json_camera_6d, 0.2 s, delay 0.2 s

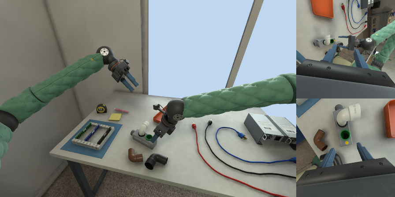R 45 187 641, -34 68 65, 56 -41 72, 68. L -74 -60 644, 67 74 6, 44 -33 -83, 54. Camera 573, 0 -87 -49
{"right": {"position": [0.045, 0.187, 0.641], "rotation": [-0.759, -0.605, 0.243, 0.557, -0.408, 0.723], "gripper": 0.068}, "left": {"position": [-0.074, -0.060, 0.644], "rotation": [0.598, -0.584, 0.549, 0.443, -0.330, -0.834], "gripper": 0.054}}

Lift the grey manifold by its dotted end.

{"right": {"position": [0.038, 0.200, 0.652], "rotation": [-0.758, -0.607, 0.240, 0.557, -0.409, 0.723], "gripper": 0.068}, "left": {"position": [-0.063, -0.058, 0.647], "rotation": [0.601, -0.541, 0.588, 0.459, -0.368, -0.809], "gripper": 0.054}}
